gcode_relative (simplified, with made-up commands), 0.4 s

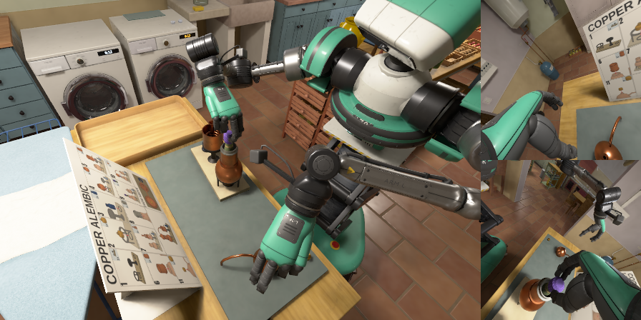R 479 -213 246, -1 2 -100, 17 99 2, 25, tips 16 25 124, 24 65 125, 6 66 125, -10 42 56, -22 42 51. L 634 96 214, -1 0 -100, -94 -34 1, 81, tips 15 1 124, 24 -94 125, 7 -94 126, -10 -40 66, -21 -39 59. Camera 818 180 694, -48 -49 -73, -75 66 5

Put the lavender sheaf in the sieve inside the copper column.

T1 G91 G1 X-0.1 Y0.3 Z-26.5 A0.0 B0.0 C0.0 S10.1
T2 G91 G1 X0.0 Y0.0 Z0.0 A0.0 B0.0 C0.0 S80.1
